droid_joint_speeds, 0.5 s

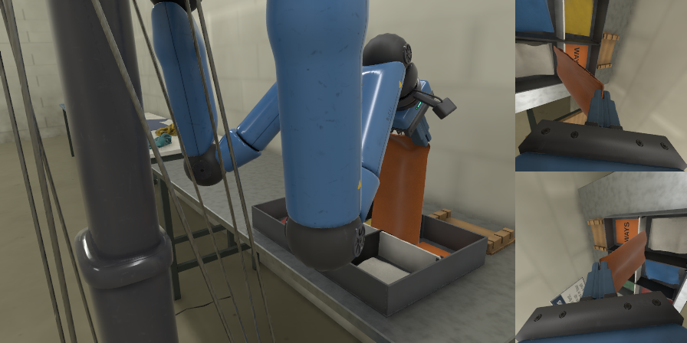R joints -26 -3 141 -10 -95 -75, 464 -72 345, 68 14 -72, -72 -4 -69, 3. L joints -33 -1 138 -13 -94 -65, 460 28 344, 68 -18 -71, 73 4 68, 3. Torso joints 815. Base. Camera -193 -548 512, 48 83 -29, 86 -51 -5

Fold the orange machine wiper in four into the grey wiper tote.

[0.01, -0.10, -0.03, 0.00, 0.10, 0.05, 1.00, -0.03, -0.08, -0.06, 0.01, 0.11, 0.03, 0.99, 0.000, 0.000, 0.000, 0.000]
